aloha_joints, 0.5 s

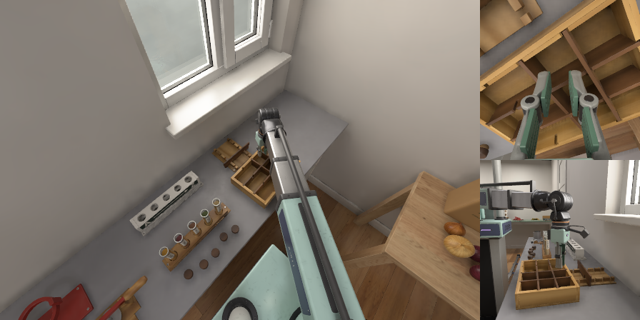R joints -51 87 103 99 0 -87 -11, 470 509 103, 0 0 -100, 88 -47 0, 20. Torso joints 679. Base. Head 44 57. Camera 6 218 856, 40 38 -84, 69 -73 0
[-0.882, 1.512, 0.103, 0.099, -0.005, -1.514, -0.200, 0.21, 0.679, 0.000, 0.000, 0.000, 0.760, 0.993]

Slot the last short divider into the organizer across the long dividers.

[-0.996, 1.505, 0.121, 0.117, 0.003, -1.508, 0.633, 0.21, 0.679, 0.000, 0.000, 0.000, 0.759, 0.992]
